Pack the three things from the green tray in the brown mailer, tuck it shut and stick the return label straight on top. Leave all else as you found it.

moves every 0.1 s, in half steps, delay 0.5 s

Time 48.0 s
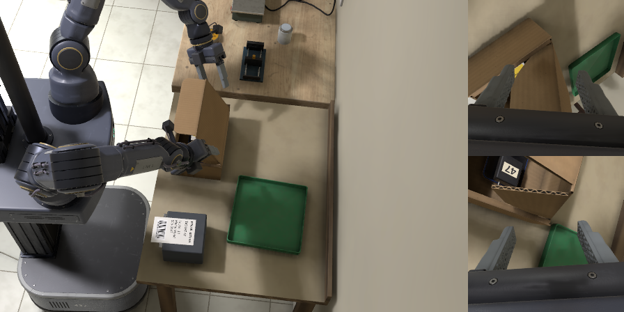C557 R496851470541579546578444527073e434751399 L502851535532579447571443459073e430747570

R493436504490518509500 L549506466508546506500
R491430515487522512500 L557516458508554506500
R490432517487522514500 L555518459508554506500
R486438526487524514500e493482529 L550518456510556506500
R487448537487522512500 L540522454510554506503
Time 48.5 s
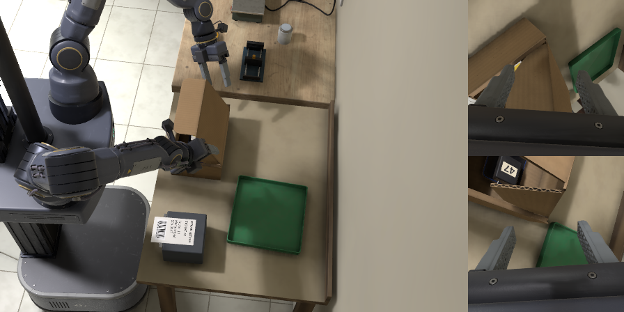C557 R496846468541580545579445526073e429751396 L505848534526579445568445452073e435749569

R489464553488518509500 L526530448508554506500
R490476563490516509485 L511538441508554506500
R490488565492514508500 L495544435508554506500
R489492567492514508500 L482548432509552504500
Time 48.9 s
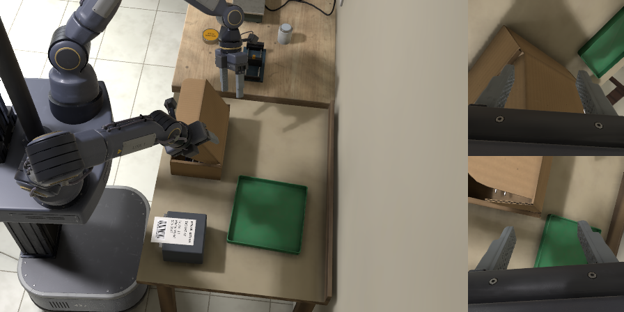C557 R494832471540586531587454518073e423744403 L517851526500584445547451426073e454760562

R487494561490520511500 L478556442507544504500
R486494557487526514500 L478558456505534503500
R485494554483528515500 L480562478502518501500
R484496550483526515500 L481556492
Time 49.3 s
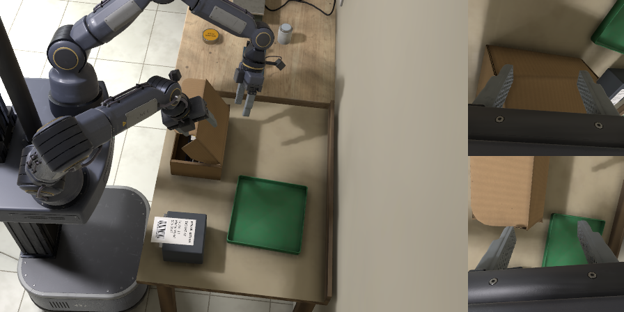C557 R492826482536591519592461509073e431744411 L522858515476586455517458411076e468773551

R488496532490516509500 L488538501
R495498512497506503500 L496512501
hold
L498498499
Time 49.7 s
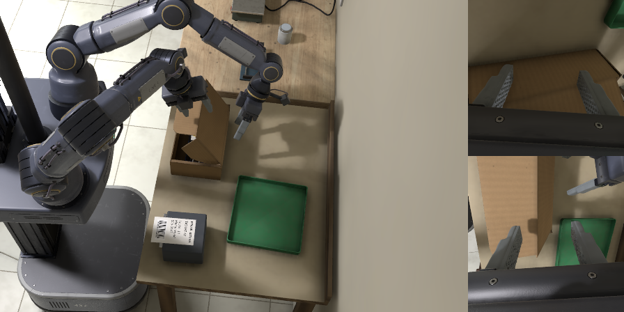C557 R490825494531595507595470498058e441746425 L518870504462587468491462408076e473782542

hold
hold
R498500499 L498498501
R497500497
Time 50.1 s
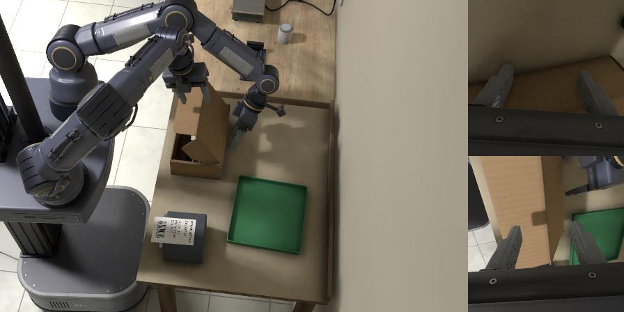C557 R488824500525597497596475490058e444747432 L516876504462587468491462408076e474784542

L498498501
hold
hold
R496520501 L492498500
R492542502 L486498502
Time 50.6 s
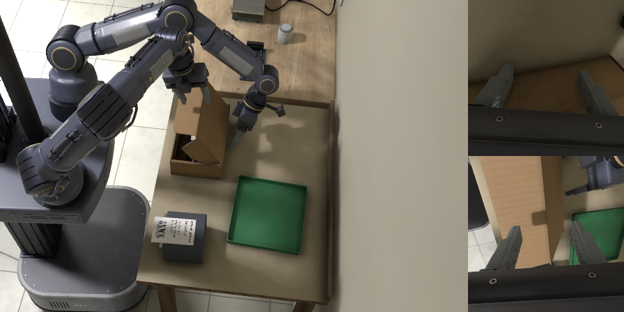C557 R488824500525597498596474490058e444747431 L516876504462587468491462408076e474784542

R488550501 L482498501
R486544502 L484498500
R486540502
R488540501 L494498500
R490538501 L498498501
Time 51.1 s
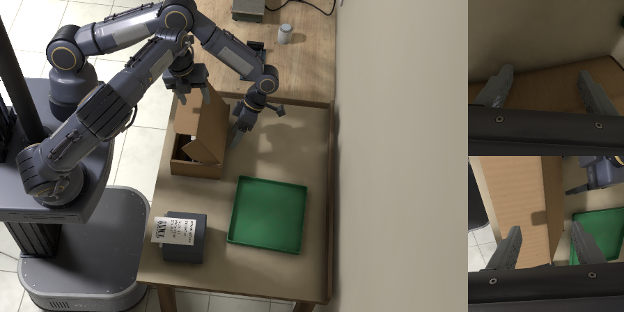C557 R488827500525597498596474490058e445748432 L515876504462587468491462408076e474783542

R490538501
R492538500e517514508
R494538500499500498500e519514509
R496538499e517514510
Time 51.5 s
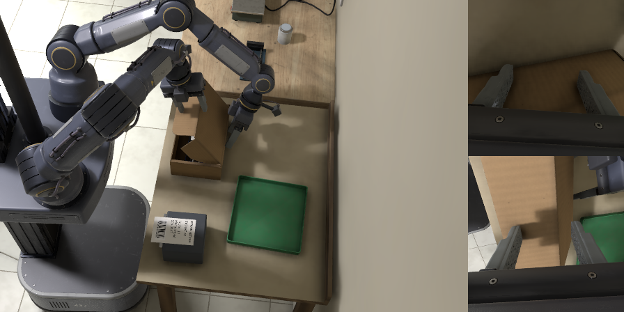C557 R486836500525597498596474490058e447749434 L513876504462587468491462408076e473781543

R496540499
R498540499
R498538499
R498538499
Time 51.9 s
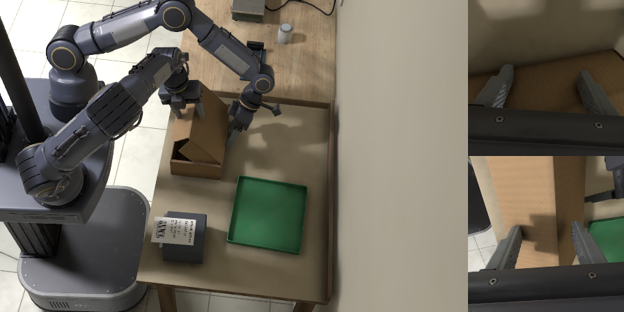C557 R484844500525597498596475490058e449751435 L513876505462587468491462408076e473781543

R494538500
R488536501500500500500
R485534500499500504500
R485524500501500518500
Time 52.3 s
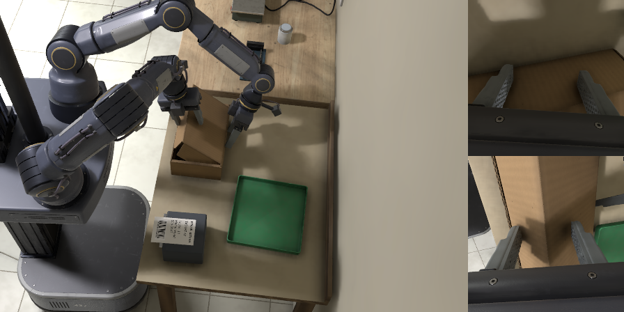C557 R484852500526597498596474490058e452754438 L513876505462587468491462408076e473781543

R490514501504500532500 L498498501
R492508500506500540500 L503486503
R492506500504500540500 L510474508
R492508500504500540500 L513464509
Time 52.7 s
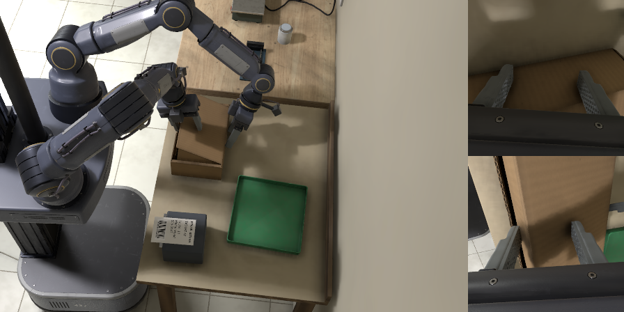C557 R482859500526597497596474490059e454756441 L513876505463587468491462408076e473781543

R494510500504500538500 L511466510
R496512501503500526500 L511466510
R496512501 L511468510
R496508501 L506478507
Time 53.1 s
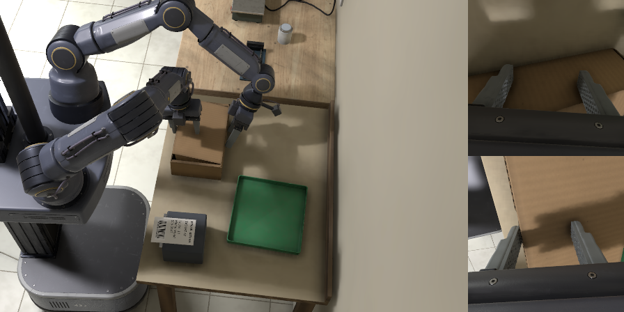C557 R481862500505600500599495490058e461763436 L514875505462587468491462408076e472781543

hold
R496504499501500502500
hold
hold
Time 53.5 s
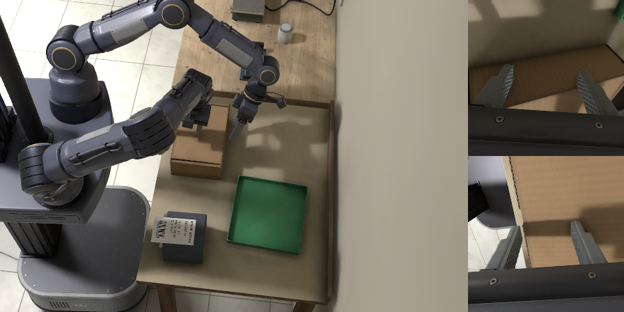C557 R480865501484599501598517490057e466770435 L517868507462587468491462408076e472779544

R497478497 L500462506503500497460
R498454492500500500473 L502430516507500494460
R497440474500500492500 L507424535512498484460
R497444455499500482500e460452457 L510444555521496478500
R499446442498500476500e447446450 L516452570528494472500
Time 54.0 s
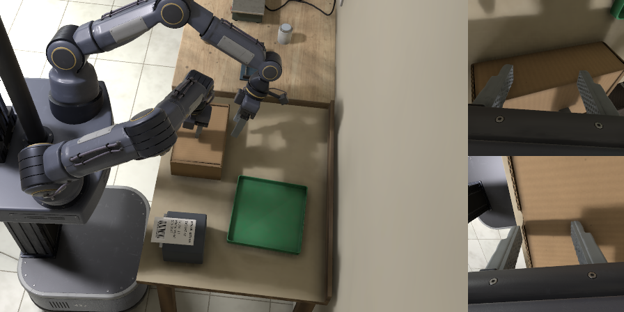C557 R480865501484599502598516490057e466770435 L517866508462587468491462408076e472779544

R499452442498500476500e445450455 L518458568528496472464
R499470463498500484500 L510474545518498481500
hold
R499498498
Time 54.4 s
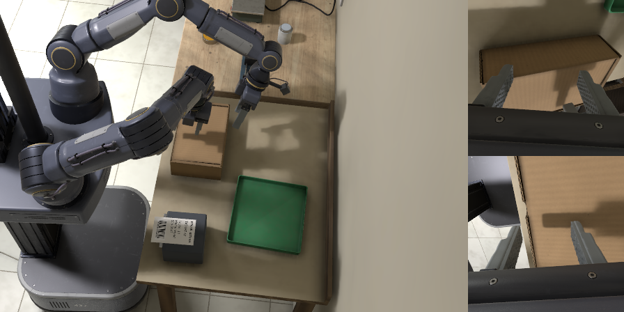C557 R480856497487599501599513490044e460763429 L519855513469591473489469406074e465769545

L500500500
hold
hold
hold
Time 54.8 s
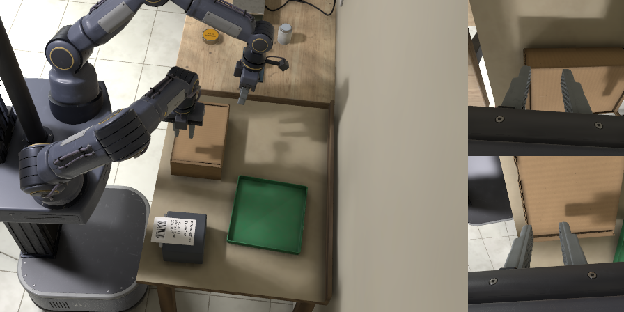C557 R480849488501600500599499490030e452755423 L521848524485598487488485402031e459761546

hold
B496500500
B484500500
B467500500
B453500500
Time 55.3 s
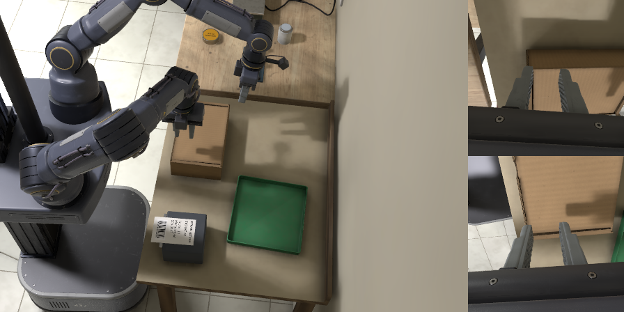C557 R480849488501600500599499490030e452755423 L522848524485598487488485402030e459761546

B447500500
B450500500
B462500500
B478500500
hold
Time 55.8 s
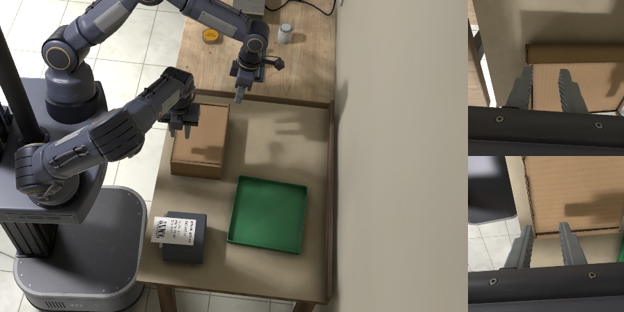C557 R472849488501600500599499490030e441755423 L513848524484598487488485402030e447760546

hold
hold
hold
hold
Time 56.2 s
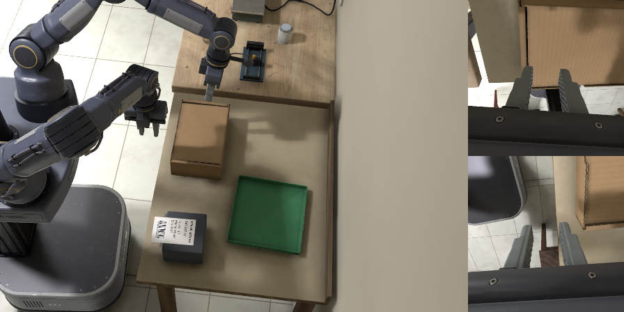C557 R453848488502600500599498490030e425756423 L494848524485598487488485402030e432761546

R496498501
hold
hold
hold
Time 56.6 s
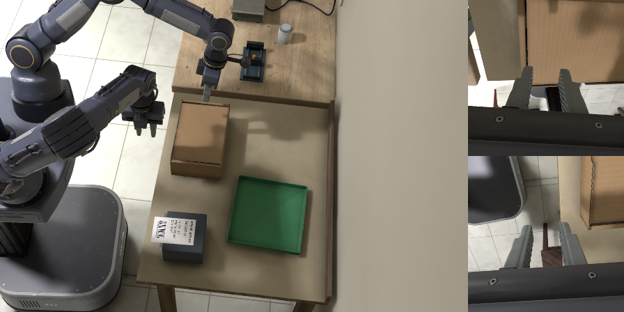C557 R453849488501600500599499490030e425756423 L495849524484598487488485402030e432761546

R498500494501500498504 L502498506501500498500
R499502465504498482500 L518492539508498492500
R501506434505494465500 L536484573514496484500
R500506415505492457500 L546478596517496479500
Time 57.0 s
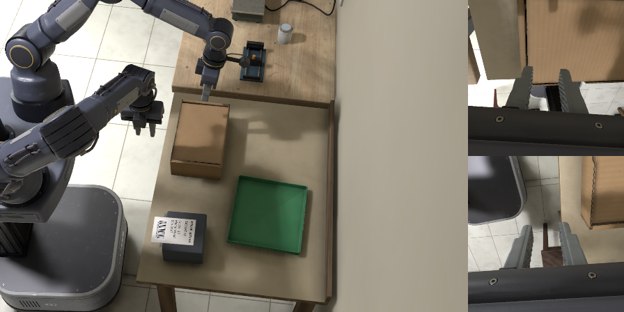C557 R453849488501600500599499490030e425755423 L494848524485598487488485402030e432761546

R498504414507492457500 L545480594517496479500
R500504413507494457500 L530488560510498485500
R498504416507494457500 L512496522
R499504424507494463500 L501498502501500498500
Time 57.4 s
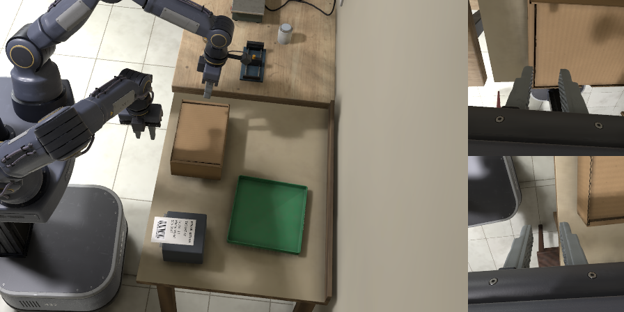C557 R453849482513599502599488491034e419751418 L498847531490599492489491401030e431761547

R497502435504494470500
R498502436503494472500e464500466
R496502437504494474500e469510452
R497502435504496476500e471516444
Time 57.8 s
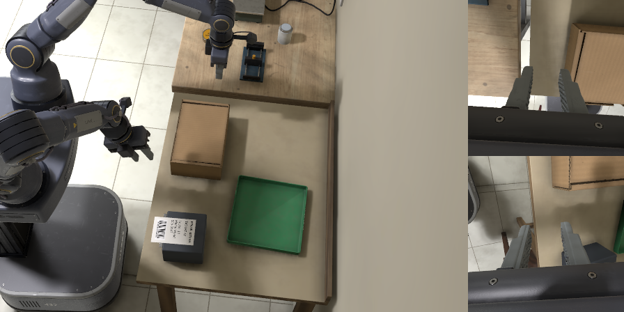C557 R454851464542590508591458495034e400743410 L505845544500600499490499401030e430760549

R498500436504496476500
R496500447503496481500
R496500462502498485500
R498500469501498489500e487520460
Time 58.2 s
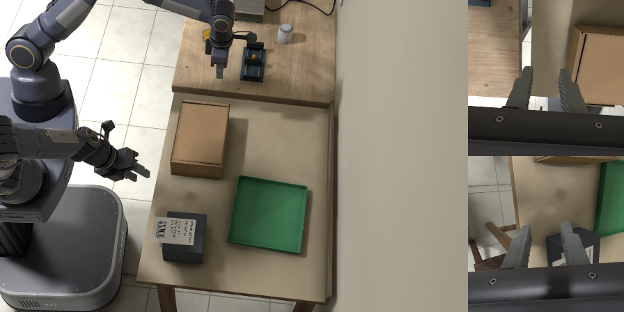C557 R453852451558580513581442496034e391742404 L505845544500600500490500401030e430760549

R497502474502498491500e486534440
R496502470501498489500e475550420
R496502470501498489500e465562414
R497500466501498489500e453572415
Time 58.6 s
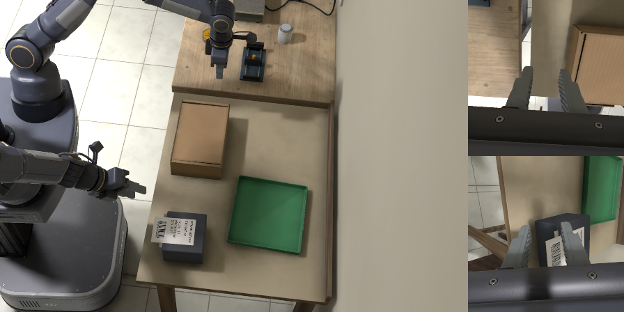C557 R452852440568571517573431496034e386745395 L505844544500600500490500401030e430760549

R499504457502498485500e430610392
R502508444503498481500e403650383
R507516440503498481500e393668398
R518528458501500487500e442650430
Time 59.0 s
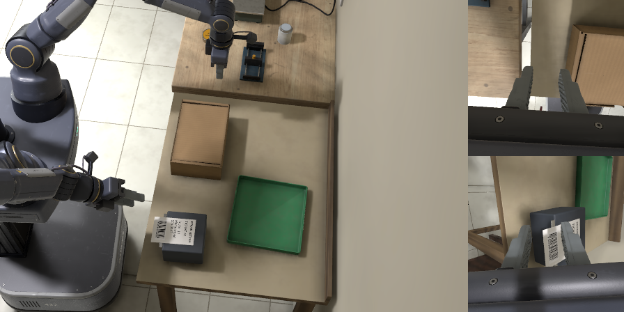C557 R452853434572566519568427497034e381754381 L505845544500600500490500401030e430760549

R525540483e497618455
R518530497
R504512501500500500500
hold
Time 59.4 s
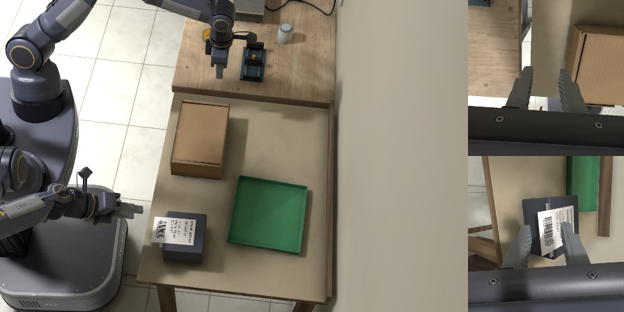C557 R453854424579557521559419497034e363780360 L505844544500600500490500401030e430760549

R497498503
R502500501
R515508500e514526492
R525514502e522548488
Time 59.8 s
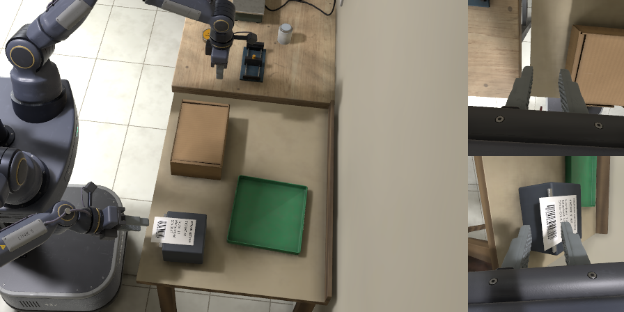C557 R457860421580555521557418496034e362796355 L505845544500600500490500401030e430760549

R530516503e526556489
R530514503e527548493
R523506502e519536495
R517502502e514522496
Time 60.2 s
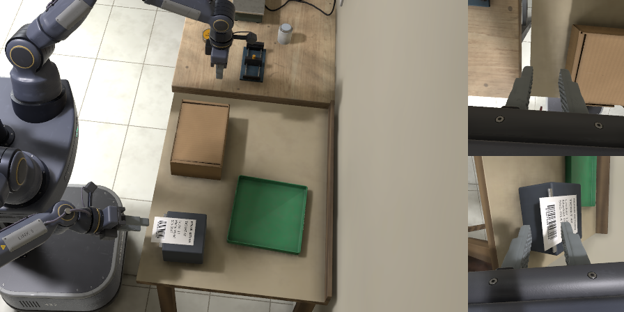C557 R458861421581555521557418496034e363798354 L505844544501600500490500401030e430760549

R510498499e508510498
hold
hold
R496498501500500500476
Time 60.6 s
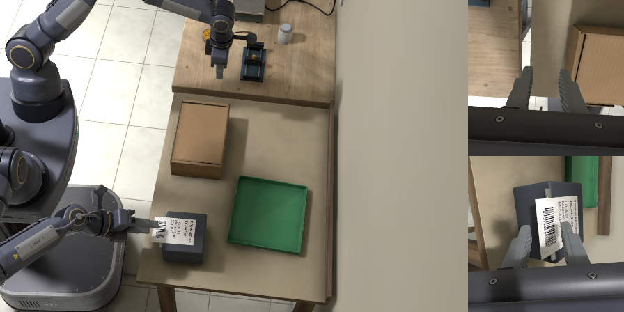C557 R464864422580556521557418496034e368808352 L505845544500600500490500401030e430760549

hold
hold
hold
hold
hold
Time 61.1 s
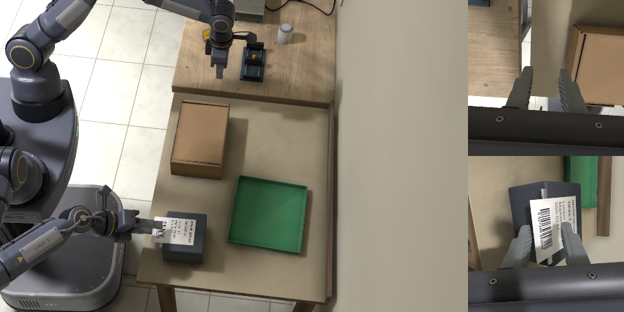C557 R465864422580555521557418496034e369809352 L505844544500600500490500401030e430760549

R499498502500500500490
R499496502
R498498501500500500500e498512501
R496500501e496514499
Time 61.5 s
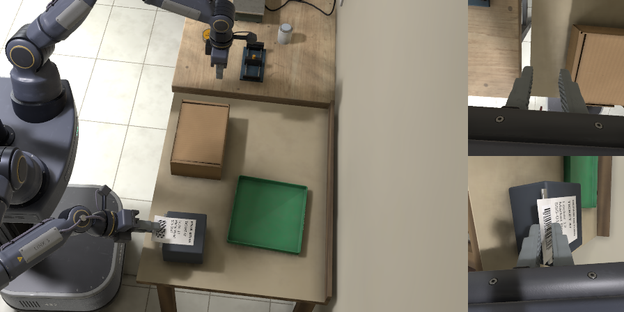C557 R465864422580555521557418496010e369809352 L505844544500600500490500401030e430760549

R494500502e498512501
R494500502e502502501
hold
hold
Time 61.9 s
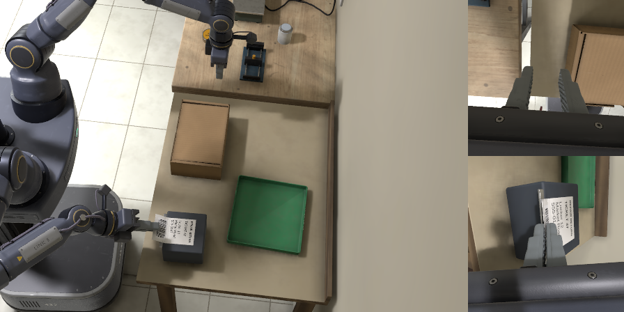C557 R466862422581554521556417497001e368810352 L505845544500600500490500401030e430760549

R492498502
R494480502
R497454505
R502422514
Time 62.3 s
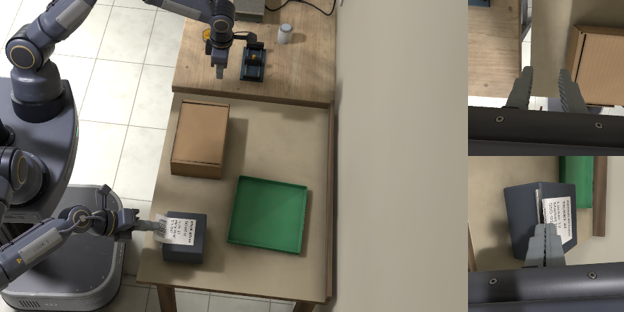C557 R466862421581554521556417497000e368812352 L505845544500600500490500401030e430760549

R507404527
R512406553
R518424576
R522458598
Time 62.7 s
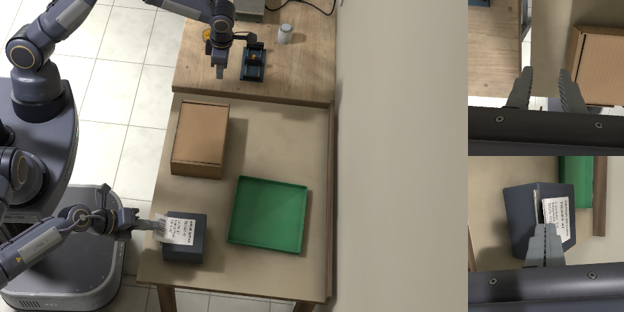C557 R465858422581555521557418496000e368806353 L505844544501600500490500401030e430760549

R525484609500502500500
R526500615
R527502619
R524502616
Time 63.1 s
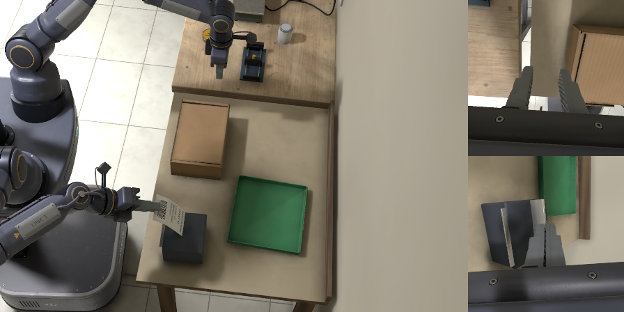C557 R468841431580555521557418497000e377786358 L504844544500600500490500401030e430760549

R524500616499502498500e638520598
R525500618e624522610
R525502618e604518613
R525502618500500500500e587516618
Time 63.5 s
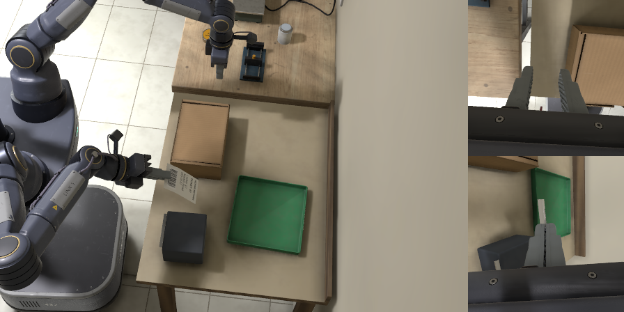C557 R474839454581556520558418496000e409788368 L505845544501600500490500401030e430760549

R525502618e572516617 L499500496
R524502616500502500500e560518617 L503512481
R522500606e545516608 L508522467
R514500571 L505520472
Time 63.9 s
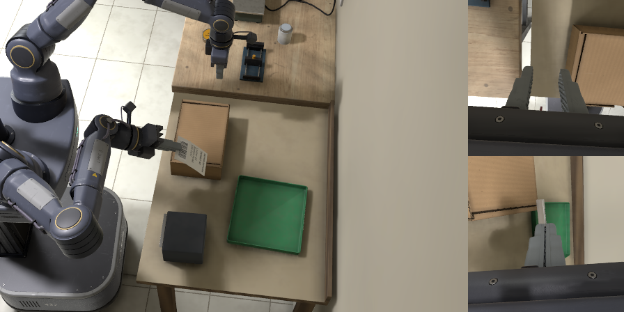C557 R480840477581555519557418495000e434792389 L505845544501600500490500401030e430760549

hold
L497498497
hold
hold
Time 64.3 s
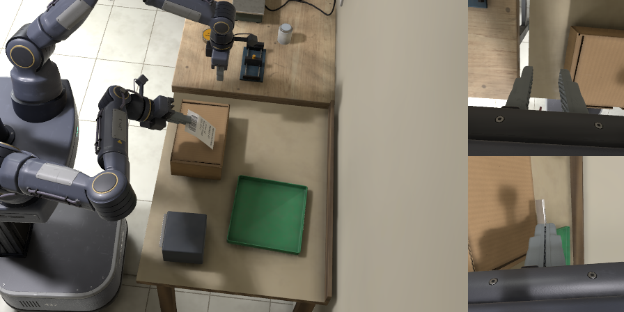C557 R485841501581555518557418495000e447795414 L506847541500600500490500401030e432761547

R498498501
R498506501 L499504490
R498522499 L502510468
R499534496 L506516451
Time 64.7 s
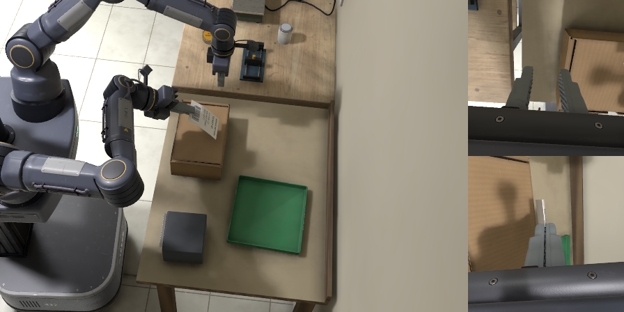C557 R486841504581555518557418495000e448795417 L506848539500600500490500401030e432762547

R499534496 L506518445
R496530499 L505518447
R492528500 L500518446
R490526501500498500500e504524501 L498518447
R488526501 L495520443500498500500
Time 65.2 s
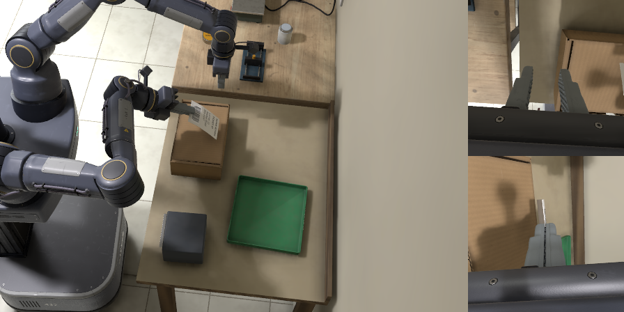C557 R486844504581555518557418495000e448797417 L507850535500600500490500401030e434763544

R487526499 L493522442
R485526500 L488522439
R486526502 L484522440
R486526502 L485520442
